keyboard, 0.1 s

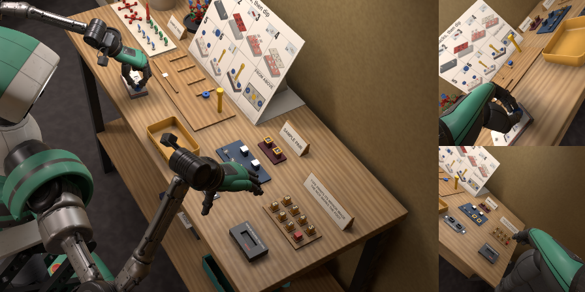R 30 1030 768, 0 100 0, 79 0 61, 96, tips 15 -12 123, 21 106 124, 4 106 125, -13 107 122, -28 104 102. L -242 1247 1372, 0 100 0, -99 0 -13, 6, tips 22 -36 123, 23 -57 124, 6 -57 124, -10 -40 61, -21 -39 55. Base. Camera 1292, 1 75 67, 100 -1 0

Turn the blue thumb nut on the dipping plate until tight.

L> d1 e8 x6 index -1 -1 0
